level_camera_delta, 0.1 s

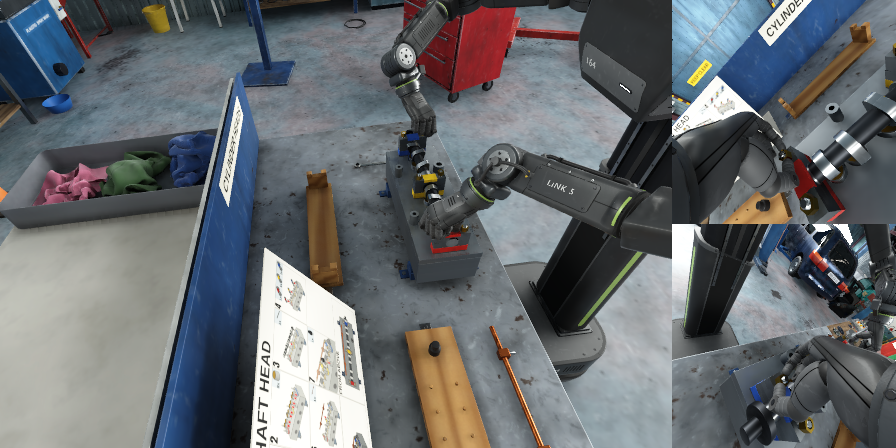R 185 593 869, -1 100 0, 56 0 -83, 5, tips 15 26 91, 15 51 91, 6 36 62, -9 34 55, -18 32 50. L 166 594 510, 2 100 0, 100 -2 2, 5, tips 15 -27 91, 15 -52 92, 5 -36 63, -8 -34 55, -18 -32 50. Base. Camera 773, -6 73 68, 100 9 0

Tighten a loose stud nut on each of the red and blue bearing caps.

R501499499499477499495t500506496i501494496m500500499r500500499l500501499 L498499499499476502499t500499500i500499499m500500500r500500500l500500500 B500500500
